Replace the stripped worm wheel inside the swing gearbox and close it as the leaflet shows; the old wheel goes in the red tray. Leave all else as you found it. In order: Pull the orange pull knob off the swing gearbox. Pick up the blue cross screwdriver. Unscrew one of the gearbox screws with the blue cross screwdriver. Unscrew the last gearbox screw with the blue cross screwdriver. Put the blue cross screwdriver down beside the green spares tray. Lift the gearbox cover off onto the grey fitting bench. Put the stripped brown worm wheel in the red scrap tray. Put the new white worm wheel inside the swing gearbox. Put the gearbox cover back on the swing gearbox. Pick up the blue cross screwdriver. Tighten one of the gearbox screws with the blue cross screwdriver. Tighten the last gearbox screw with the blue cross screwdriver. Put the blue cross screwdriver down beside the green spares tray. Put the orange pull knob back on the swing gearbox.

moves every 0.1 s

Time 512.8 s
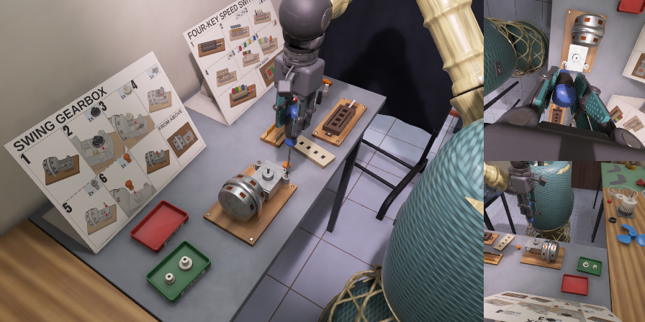C546 R525624404500600500434500575031e600565496

R501499500500558500500e522468480
R500499500500558500500
R500499500501558500500e522469474
R500499499501555501500e518474477
R500499499501548501500e514480482
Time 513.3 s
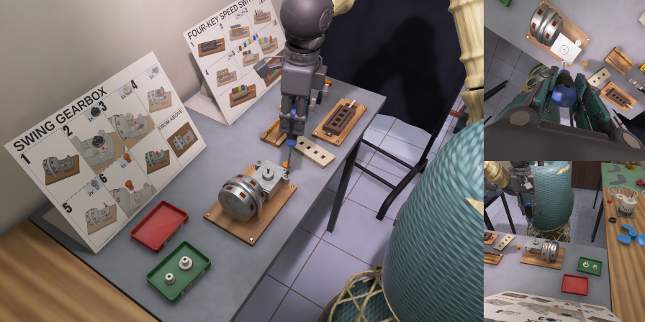C546 R525624403500600500537500593031e612548484

R500499500500544500500
R500499500500548500500e516477472
R500499499501553500500
R500499499501556500500e520471459
R500499499501557501500e519472456
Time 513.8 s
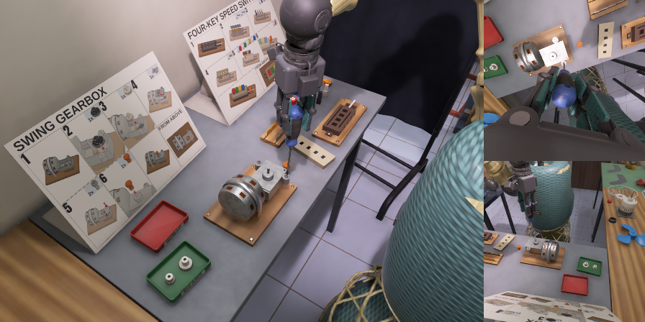C546 R525624403501600500597499523031e621535467

R500499500501540501500
R500499500500516500500
hold
R499500501500500500500
R500499499
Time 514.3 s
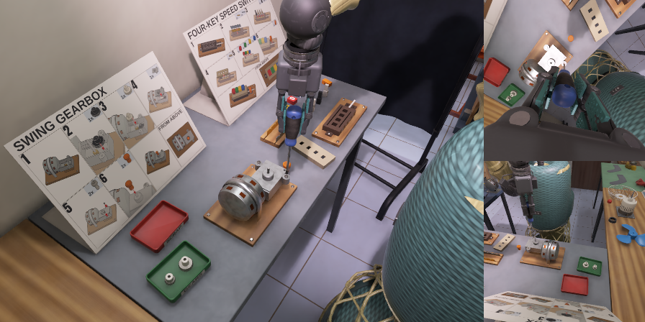C546 R524624403500600500599500486031e625530458

R500502498e498502504
R500506499500499500500e494506510
R500506500500482500500e490514523
R500503500499459500500e484523538
R500502501499445500500e480530545
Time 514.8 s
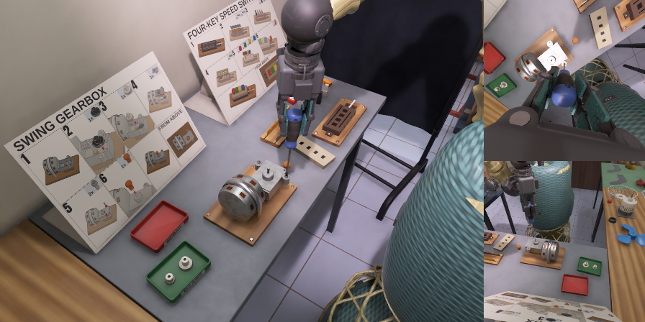C546 R525625403500600501599500516031e620535467

R500502501499442499500e478533544
R500502500499442499500
R500501500499442499500e478534536
R500501500499442499500e477536535
R500501501498442499500
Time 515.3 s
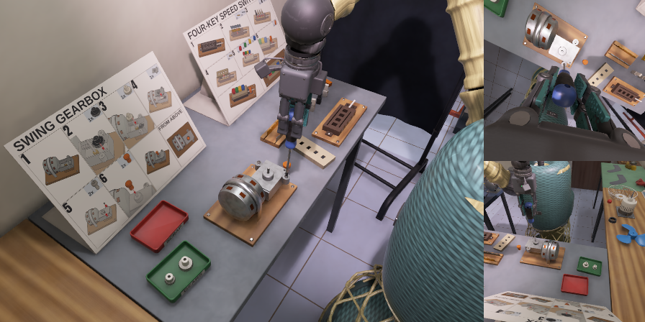C546 R525625403499600501529499596031e609553487

R500502500499442499500e478535527
R500502499499442499500e476536524
R500502500499443499500e477535521
R500502500499444499500e479534518
R500502500499445499500e479533515
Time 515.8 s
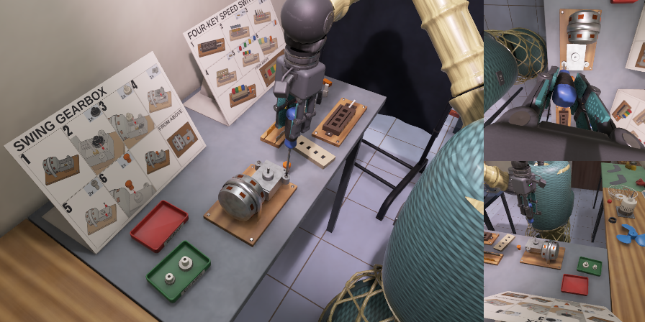C546 R525625403499600500428499569031e597571499

R500502500499445499500e479532513
R500502500499445499500e479532511
R500502500500445499500e478533509
R500502499500445499500
R500502499499445499500e480531506
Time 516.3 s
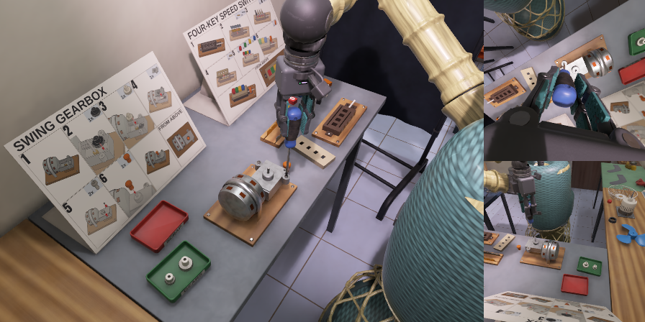C546 R524625404499600500404499471031e586587505

R500502499499445499500e478534505
R500502499499445499500e478533502
R501502499500445499500e480532502
R501502499500445499500e480531500
R500501500500445499500e480532499
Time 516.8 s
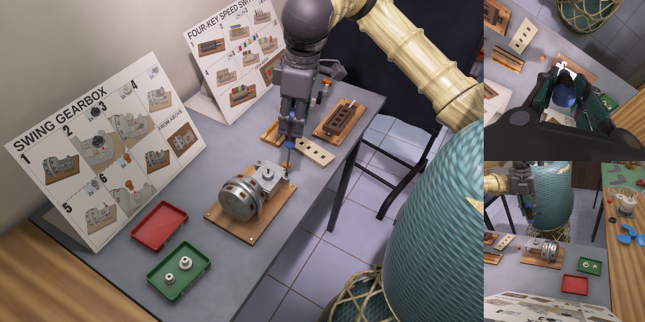C546 R525625403499600500478500402031e575605506

R500501500500445498500e480532498
R500501500500448499500
R500497500500468499500
R501494500500493499500e502491498
R501495499501522500500e512476501
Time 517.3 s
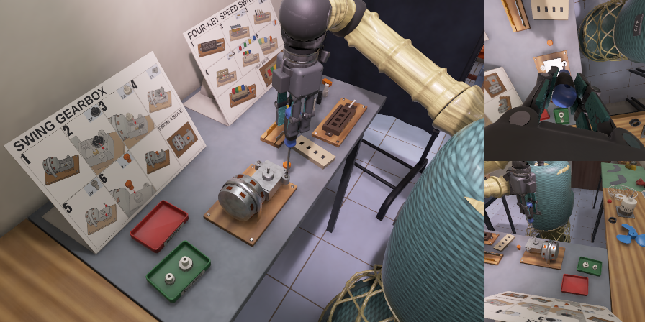C546 R524624404500600500545499411031e569613505

R500497499501545500500e518470502
R500499500500554500500e520470502
R500499500500555501500
R500499500500555501500e521469500
R500499499500555500500e519472498
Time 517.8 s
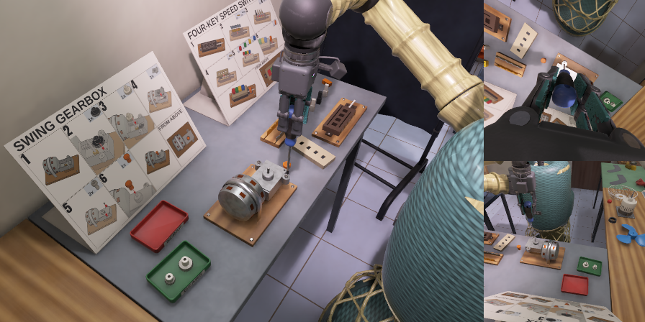C546 R525623403500600500452500412031e580596506

R499500500500555500500e519471496
R500499500501555500500e520470495
R501498500501555501500
R500499500501555501500e521469492
R500499500500555500500
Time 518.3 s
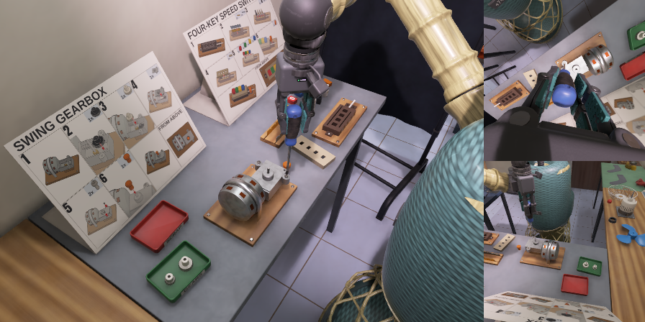C546 R525623403500600500400500499031e591579502

R500500500500555500500e520471489
R501499500500555501500
R500499500501555501500e520470485
R500498499501555500500
R500499499500556500500e520469480
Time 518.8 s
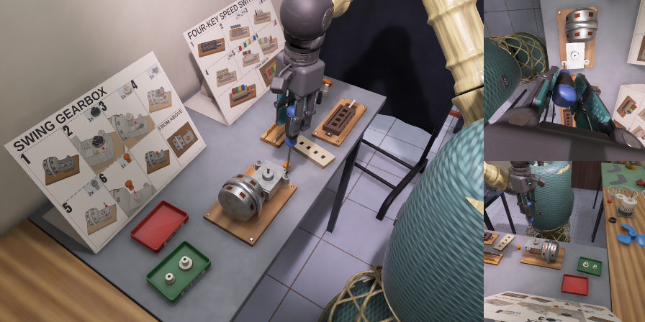C546 R524624403500600500450500587031e603562494

R501499499500557500500e521469479
R500499500501558500500e522468475
R500499500501558500500
R500499499501558501500e523468468
R500498500501558501500
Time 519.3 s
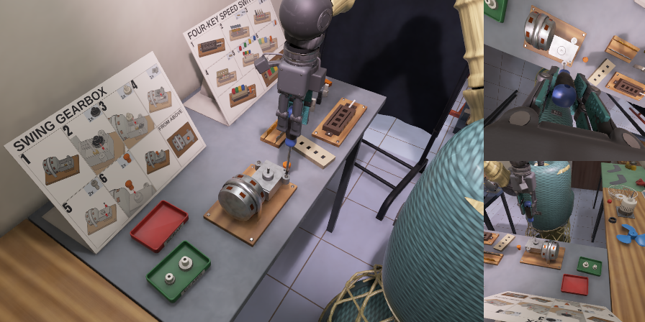C546 R525623403500600500556500583031e615544479

R500499500500557500500e521470462
R500499499500557500500e520472460
R500499500501558500500e519472455
R500499500501549500500
R500499500501526501500
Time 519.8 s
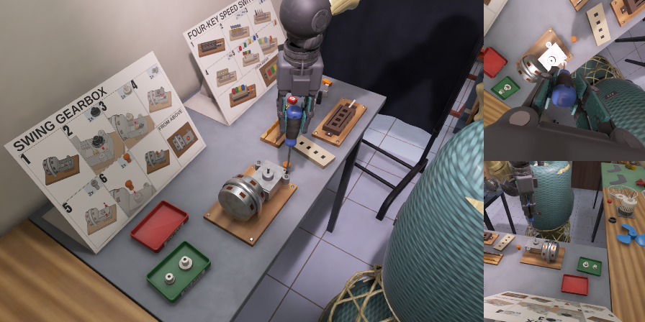C546 R524623403500600500600500492031e625529457

hold
R500499501500500500500
hold
R500500498e498502505
R501501498e496504509
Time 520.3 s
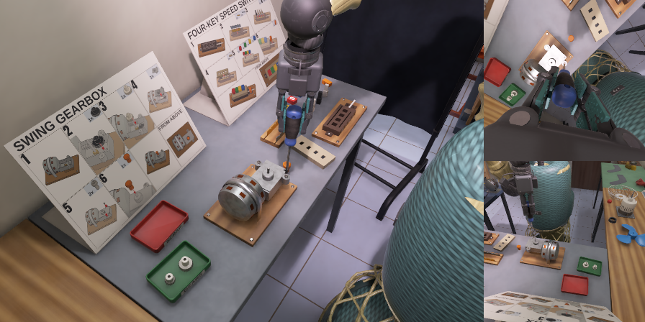C546 R524623403500600500599500486031e626528455

R501502499e495506511
R501504499e494507512
R500505499500491500500e491510518
R500503500500468500500e486519532
R501502500499449499500
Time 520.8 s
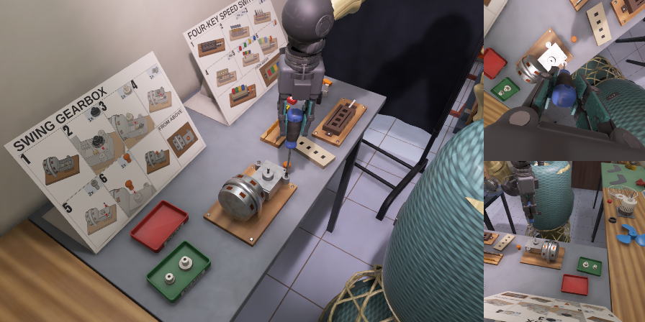C546 R525625402499600501600501508031e621534465

R501502501498442499500e479532545
R500502500499444499500e478533542
R500501500499451499500
R500501500499456499500e487520521
R501501500499453499500
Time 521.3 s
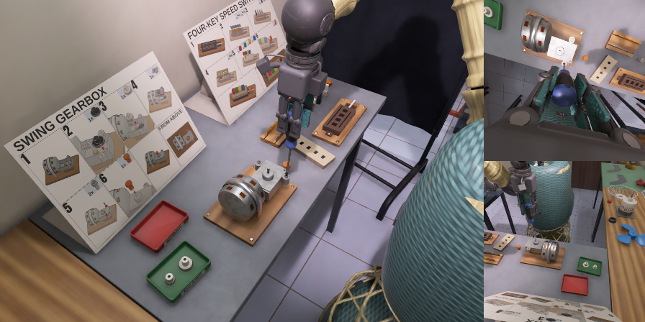C546 R525625403499600501547500588031e612548483

R501501500499447499500e481530526
R500501500499443499500
R499501501498442498500e476536526
R500501500499443499500e475537524
R500501500499444499500
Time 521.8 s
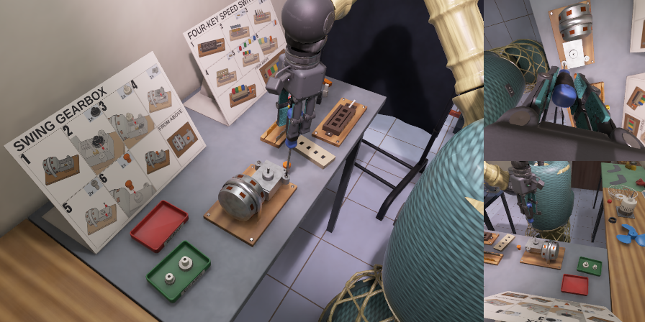C546 R525625403499600501446499584031e601565496

R500502500499445499500e479533517
R500501499499445499500
R499501499499445498500e478533512
R500502499499445498500e477535511
R500502499499445498500e478534510
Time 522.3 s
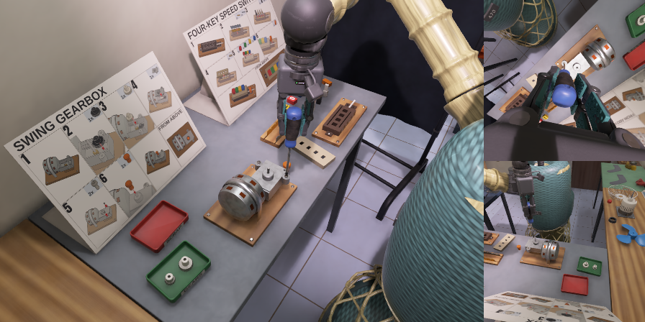C546 R525625403499600501400499494031e590582503

R501501499499445498500e479533508
R501501499499445498500
R501501499499445498500e479532504
R501501499499445498500e477534503
R500501499500445498500e478532501
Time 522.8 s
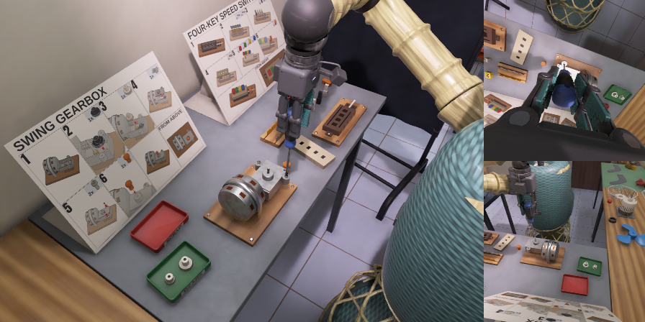C546 R525625404499600500456500410031e579599506

R501502499500445498500e479531499
R501501499500444498500e480531498
R500501500499447498500e481531497
R500498500499466499500e484523495
R500494499500490499500e490512497
